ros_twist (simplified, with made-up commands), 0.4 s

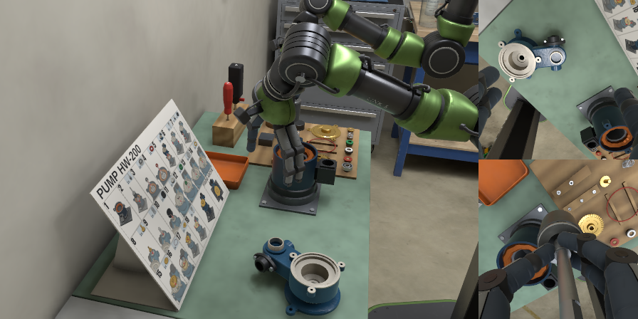R 500 -289 238, 0 -1 -100, -76 -65 0, 3, tips 0 -10 144, 12 8 146, -12 12 147. L 618 122 280, 0 0 -100, 47 -89 0, 116, tips 0 67 146, 12 -66 147, -12 -66 147. Base. Camera 755 869 740, -9 -85 -52, -100 9 2

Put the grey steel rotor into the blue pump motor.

right_twist: {linear: {x: 0.009, y: 0.217, z: 0.014}, angular: {x: 0.00, y: 0.00, z: 0.00}}
right_gripper: {position: 0.000}
right_thumb: {thumb_x: 0.000, thumb_y: 0.000, thumb_z: 0.000}
right_index: {index_x: 0.000, index_y: 0.000, index_z: 0.000}
right_middle: {middle_x: 0.000, middle_y: 0.000, middle_z: 0.000}
left_twist: {linear: {x: 0.000, y: 0.001, z: 0.000}, angular: {x: 0.00, y: 0.00, z: 0.00}}
left_gripper: {position: 0.116}
left_thumb: {thumb_x: 0.000, thumb_y: 0.000, thumb_z: 0.000}
left_index: {index_x: 0.000, index_y: 0.000, index_z: 0.000}
left_middle: {middle_x: 0.000, middle_y: 0.000, middle_z: 0.000}
cmd_vel: {linear: {x: 0.000, y: 0.000}, angular: {z: 0.000}}
